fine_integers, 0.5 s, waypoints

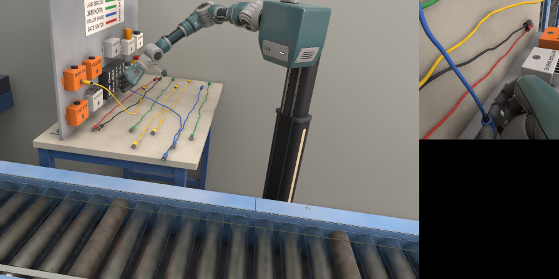R 455 -573 914, 41 -61 -68, 65 72 -25, 2, tips 19 35 107, 18 60 108, 6 45 62, -10 42 57, -22 41 52. Base. Camera 1139 988 1486, -56 -71 -43, -81 58 9
45496,-57285,91395,7521,22964,-6496,232,1898,3516,10696,1840,5992,10814,641,4503,6244,-969,4161,5683,-2185,4119,5174,0,0,0

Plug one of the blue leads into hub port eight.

45884,-57738,91724,7517,22931,-6499,0,2235,6359,8342,2535,3124,8459,642,4511,6222,-1070,4252,5590,-2168,4169,5118,0,1,-1
